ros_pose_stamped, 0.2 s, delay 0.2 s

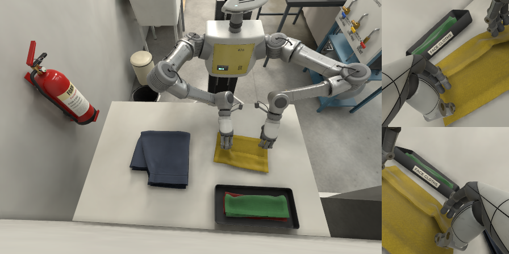R 591 -30 42, 38 1 -93, 93 2 38, 40, tips 14 22 134, 24 79 135, 6 79 135, -11 79 131. L 576 152 47, 3 0 -100, -99 14 -3, 28, tips 15 -29 134, 25 -72 135, 6 -73 135, -12 -73 131. Base. Camera 984 -165 919, -48 -6 -87, -5 100 -4
right_pose: {position: {x: 0.5912, y: -0.0296, z: 0.0418}, orientation: {x: 0.685, y: 0.703, z: 0.138, w: 0.133}}
right_gripper: {position: 0.0401}
right_thumb: {thumb_x: 0.0139, thumb_y: 0.0223, thumb_z: 0.1341}
right_index: {index_x: 0.0244, index_y: 0.0787, index_z: 0.1351}
right_middle: {middle_x: 0.0064, middle_y: 0.0786, middle_z: 0.1353}
right_ring: {ring_x: -0.0112, ring_y: 0.0795, ring_z: 0.1312}
left_pose: {position: {x: 0.5759, y: 0.1520, z: 0.0473}, orientation: {x: -0.655, y: 0.755, z: -0.008, w: 0.010}}
left_gripper: {position: 0.0278}
left_thumb: {thumb_x: 0.0150, thumb_y: -0.0286, thumb_z: 0.1339}
left_index: {index_x: 0.0246, index_y: -0.0724, index_z: 0.1351}
left_middle: {middle_x: 0.0063, middle_y: -0.0727, middle_z: 0.1351}
left_ring: {ring_x: -0.0115, ring_y: -0.0731, ring_z: 0.1310}
base: {forward: 0.0000, left: 0.0000, turn_left: 0.000}

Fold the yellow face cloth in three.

right_pose: {position: {x: 0.5673, y: -0.0344, z: 0.0499}, orientation: {x: 0.701, y: 0.707, z: 0.067, w: 0.064}}
right_gripper: {position: 0.0278}
right_thumb: {thumb_x: 0.0153, thumb_y: 0.0289, thumb_z: 0.1341}
right_index: {index_x: 0.0244, index_y: 0.0724, index_z: 0.1351}
right_middle: {middle_x: 0.0064, middle_y: 0.0724, middle_z: 0.1353}
right_ring: {ring_x: -0.0112, ring_y: 0.0730, ring_z: 0.1312}
left_pose: {position: {x: 0.5735, y: 0.1565, z: 0.0474}, orientation: {x: -0.639, y: 0.770, z: -0.009, w: 0.008}}
left_gripper: {position: 0.0285}
left_thumb: {thumb_x: 0.0148, thumb_y: -0.0279, thumb_z: 0.1343}
left_index: {index_x: 0.0243, index_y: -0.0726, index_z: 0.1348}
left_middle: {middle_x: 0.0067, middle_y: -0.0734, middle_z: 0.1353}
base: {forward: 0.0001, left: 0.0000, turn_left: 0.000}
